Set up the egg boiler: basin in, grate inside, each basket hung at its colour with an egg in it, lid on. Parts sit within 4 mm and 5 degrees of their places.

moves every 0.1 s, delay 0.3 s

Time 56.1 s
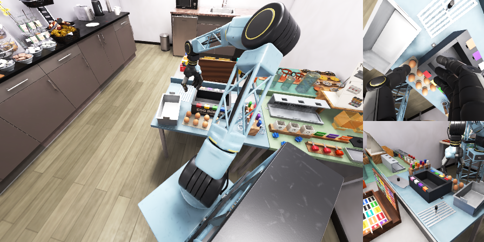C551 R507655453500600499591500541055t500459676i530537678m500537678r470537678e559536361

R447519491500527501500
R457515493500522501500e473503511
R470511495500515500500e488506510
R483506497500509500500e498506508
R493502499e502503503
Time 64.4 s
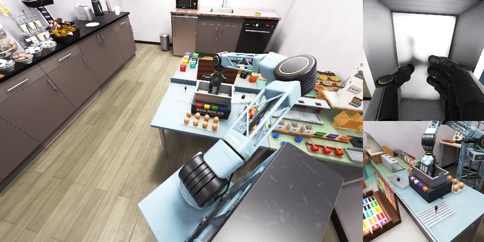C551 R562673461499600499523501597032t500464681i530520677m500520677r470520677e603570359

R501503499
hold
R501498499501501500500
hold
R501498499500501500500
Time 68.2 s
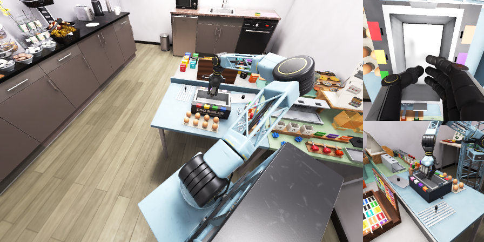C551 R559669464499600501524500597003t500488674i530514677m500514677r470514677e600569361

R451499543503501498500e461512538
R450501543504501498500e458513538
R451506543504501498500e457517536
R453512541504501499500e457521535
R458521536503501499500e461524531
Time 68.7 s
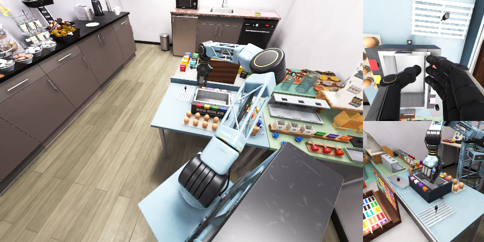C551 R534663486501600504526496597009t500482676i530515678m500515678r470515678e579574382

R466527530503501499500e467525525
R477526521e477520517
R487520512e488514509
R495510505
hold
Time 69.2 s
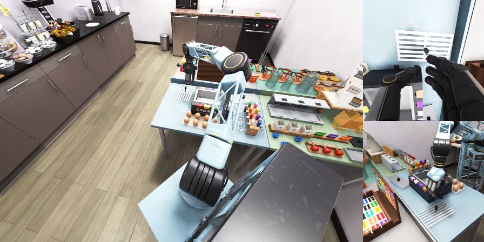C551 R511674506502600508527491596010t500482676i530515678m500515678r470515678e559586397

hold
hold
hold
hold
R499508501t500498500i500502500m500502500r500502500
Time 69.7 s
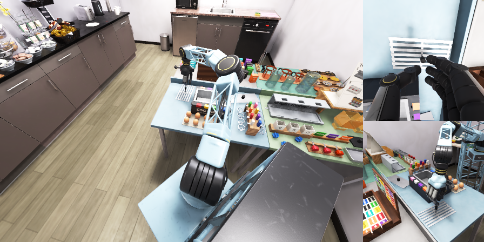C551 R510676507502600510527490596010t500482676i530515678m500515678r470515678e558588398

R497516502500501500500t500495500i500505500m500505500r500505500
R497520503t500492500i500508500m500509500r500508500
R498518502t500490500i500510500m500510500r500510500
R498517501501501500500i500507500e500510504
R498517501e501510503
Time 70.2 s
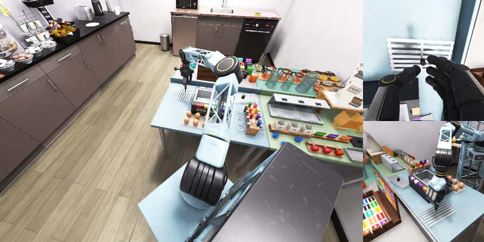C551 R509683508503600509528490595020t500477676i530521678m500521678r470521678e557591399

R499515500t500498500e501507502
R500512500e500505502
Re501504501
R500502500
hold
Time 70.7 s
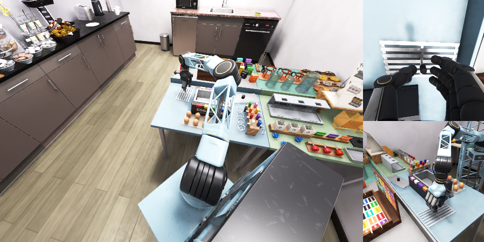C551 R508691508503599510529490595032t500471676i530526678m500527678r470527678e557595401

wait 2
Rt500504500i500496500m500496500r500497500
R499500499t500506500i500495500m500495500r500495500
Ri500495500m500495500
Rt500506500i500495500m500495500r500495500
Rt500505500i500495500m500495500r500495500
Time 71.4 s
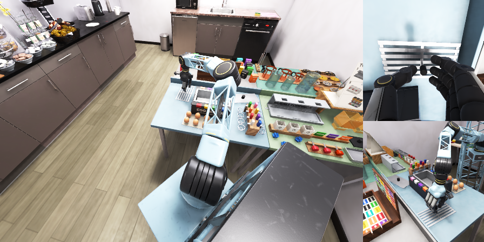C551 R508691508503599510529490595025t500475676i530523678m500523678r470524678e557596401

Rt500505500i500495500m500495500r500495500
Rt500505500i500495500m500495500r500495500
Rt500501500i500495500m500499500r500495500
Ri500495500r500495500
Ri500495500m500500499r500495500
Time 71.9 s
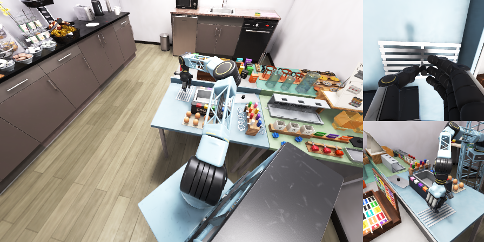C551 R508691508503599510529490595014t500481676i530516678m500518679r470517678e557596401

Ri500495500r500495500
R500500500i500495500r500495500
Ri500495500r500495500
Rt500505498i500498499m500497499r500499499
Rt500512495i500496497m500494498r500497497
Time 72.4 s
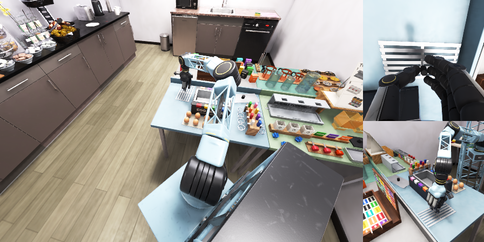C551 R508691508503599510529490595016t500480676i530510678m500519678r470511678e557596401

Rt500519492i500494496m500490497r500494496
R500498499501500499500t500518492i500494497m500489496r500493497
R499495498504500498500t500515493m500487495
R499490497506500498500t500513494i500497499m500484494
R500485498506500499500t500511495m500482494
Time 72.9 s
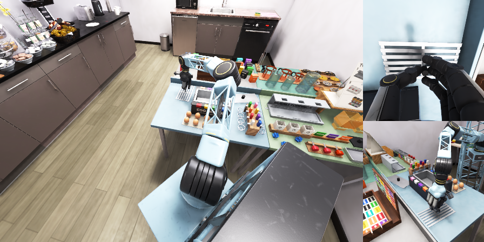C551 R508691508503599511529488595011t500487674i530502675m500522679r470503674e557595401

R500483498504500499500
R499483499
R499487500
R500493501
R500498500
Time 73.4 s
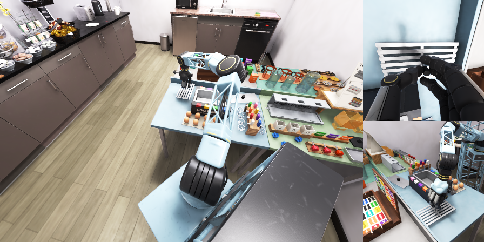C551 R508683507506598519529480594011t500488674i530500674m500522679r470501674e559587397

hold
hold
hold
R500489500e502499499
R500477500t500510496m500481493
R500461499
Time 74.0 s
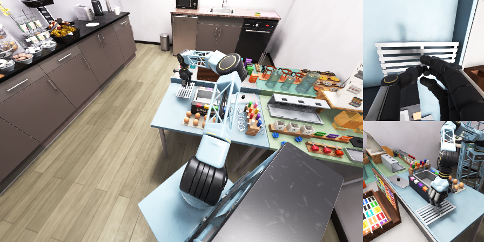C551 R508683507506598518529481594011t500488674i530500674m500522679r470501674e559586397

R500449498e497478492
R505440495500504500500e499473488
R514442489500511500500e502469484
R525455478500521500500e509465478
R535472468500530500500e516465473
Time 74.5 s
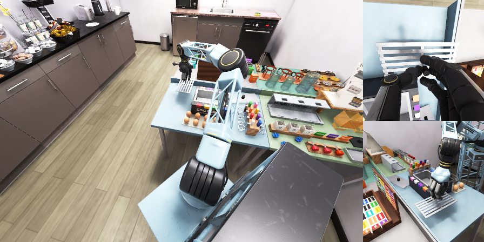C551 R509661507506598519531480593011t500487674i530500674m500522679r470501674e559576393

R541488464500534500500e518468472
R542496463499536500500e516472473
R542500462499536500500t500510496m500480493e513475474
R542501462499536500500e512477474
R542501462499536500500e510478475
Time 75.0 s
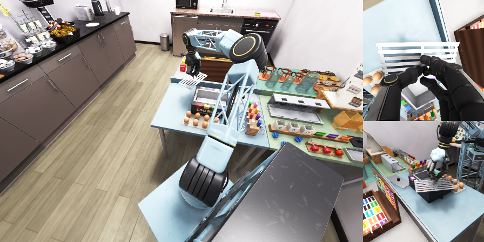C551 R529647489515598513578480559011t500487674i530500674m500522679r470501674e567559379

R542500464500536500500e509479475
R543501463500536499500e508481476
R542505464499534499500e508485479
R533516471499528500500e508493487
R524527480499520500500e508502496
